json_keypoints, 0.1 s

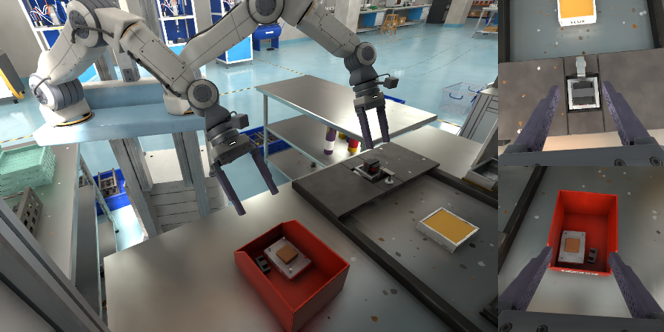R 719 349 163, 57 36 -74, 49 -87 -5, 80. L 532 740 152, 46 17 -87, 35 -94 0, 60. Camera 1108 290 521, -82 9 -57, 15 99 -5
{"right": {"points": [650.4, 305.5, 251.5, 694.3, 392.3, 165.3, 743.1, 305.2, 160.4]}, "left": {"points": [477.0, 718.6, 256.3, 546.4, 702.0, 151.9, 518.0, 777.1, 151.9]}}

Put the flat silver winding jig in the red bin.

{"right": {"points": [649.2, 304.7, 251.8, 693.0, 391.1, 165.2, 741.7, 303.9, 160.5]}, "left": {"points": [476.9, 718.5, 256.3, 546.5, 701.9, 151.8, 518.0, 777.1, 151.9]}}
